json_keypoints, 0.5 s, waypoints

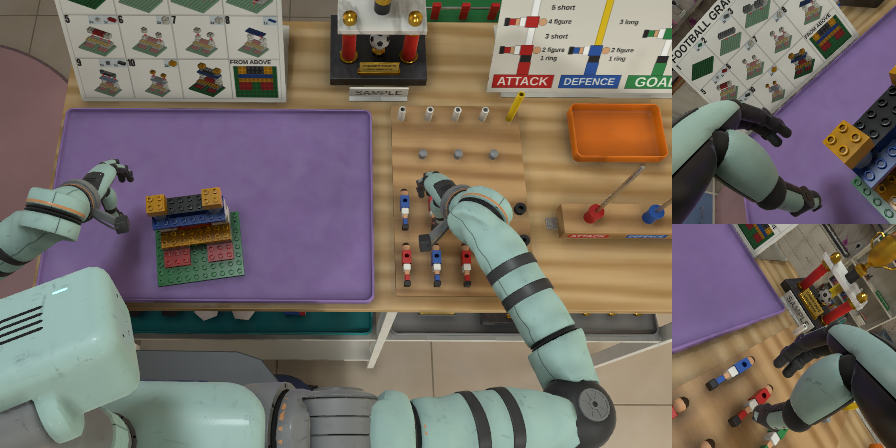R 435 -400 923, 0 0 -100, 95 30 0, 39, tips 13 13 104, 20 65 105, 5 65 105. L 429 125 958, 1 -10 -99, -100 -3 -1, 58, tips 12 -4 105, 21 -75 106, 6 -75 105. Base. Camera 19 -237 1949, 35 0 -94, 1 -100 0
{"right": {"points": [435.0, -400.0, 1043.0, 406.6, -408.6, 922.9, 463.4, -390.7, 923.0], "thumb": [12.8, 13.0, 104.4], "index": [20.0, 65.2, 105.2], "middle": [5.4, 65.0, 105.3]}, "left": {"points": [427.3, 137.4, 1077.1, 390.0, 124.0, 957.2, 468.0, 126.0, 958.2], "thumb": [12.5, -4.2, 104.8], "index": [20.5, -74.8, 105.7], "middle": [5.6, -74.8, 105.1]}, "base": [0.0, 0.0, 0.000]}

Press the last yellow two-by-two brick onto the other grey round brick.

{"right": {"points": [434.8, -399.4, 1043.3, 406.3, -408.1, 923.3, 463.3, -390.2, 923.3], "thumb": [12.8, 12.1, 104.4], "index": [20.0, 65.9, 105.2], "middle": [5.4, 64.8, 105.3]}, "left": {"points": [430.9, 231.1, 1050.3, 392.2, 237.9, 930.1, 469.4, 218.9, 930.5], "thumb": [12.6, -3.0, 104.7], "index": [20.5, -75.5, 105.6], "middle": [5.6, -75.6, 105.1]}, "base": [0.1, -0.1, 0.000]}
